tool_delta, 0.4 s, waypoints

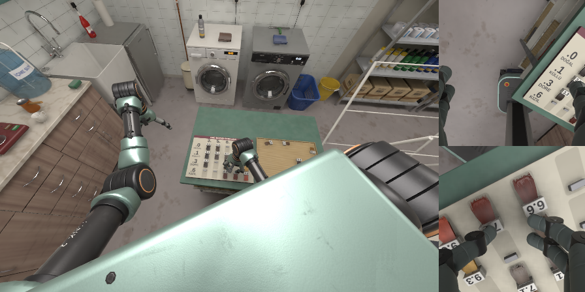R 74 778 295, -10 99 -6, -88 -7 47, 34, tips 0 -26 145, 12 25 147, -12 24 146. L -313 578 408, 0 100 0, 91 0 41, 126, tips 0 75 145, 12 -74 147, -12 -74 147. Base. Head -24 60. Camera 830, 0 87 50, 100 0 0

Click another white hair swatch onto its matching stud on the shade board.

R499497516500500500501t500500500i500501500m500500500 L499500499500500500500 B500499500
